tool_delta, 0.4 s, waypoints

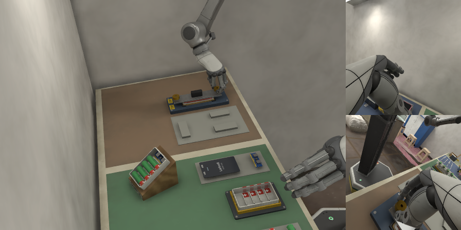R 82 892 1404, 1 100 1, 55 0 -83, 19, tips 15 31 134, 26 66 135, 6 66 135, -11 47 60. L 185 603 620, -80 59 13, 43 40 81, 104, tips 9 10 133, 25 -112 135, 7 -113 135, -11 -113 131. Base. Camera 944, -6 58 81, 99 10 0

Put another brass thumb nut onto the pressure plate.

R499500500500499605485t499516496i498492498m500494497r500499500 L500500500500500500500 B500500500
